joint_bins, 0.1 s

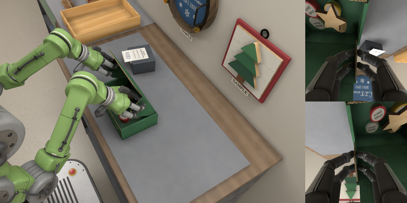R joints -24 -30 48 117 122 119 70, 468 -107 175, 66 -3 -75, 7 100 1, 0, tips 19 -8 146, 18 5 145, -18 8 146, -18 -6 146. L joints -21 -53 78 99 17 -101 -38, 472 115 176, 66 1 -75, -5 100 -3, 0, tips 18 7 146, 18 -7 146, -18 -7 146, -18 7 146. Torso joints 680. Base. Camera 225 -576 904, 33 51 -80, 86 -51 3

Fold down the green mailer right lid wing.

118 119 103 142 129 87 163 0 128 128 128 128 128 128 128 128 128 128 128 128 119 121 103 143 96 165 133 0 128 128 128 128 128 128 128 128 128 128 128 128 128 128 128 128
